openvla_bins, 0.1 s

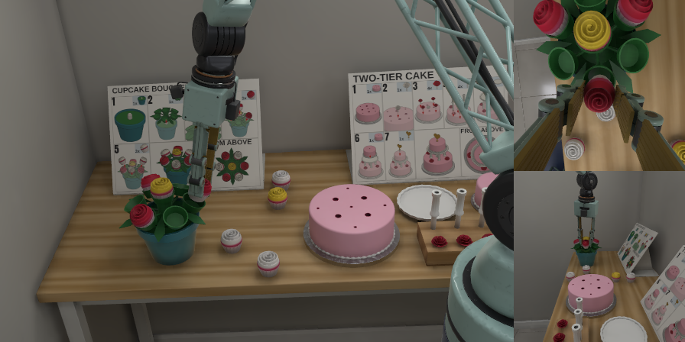R -125 22 1366, -15 87 48, 26 -43 86, 44. Base. Camera 930, -7 -85 -53

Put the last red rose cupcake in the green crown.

128 128 128 128 128 128 63 128 128 128
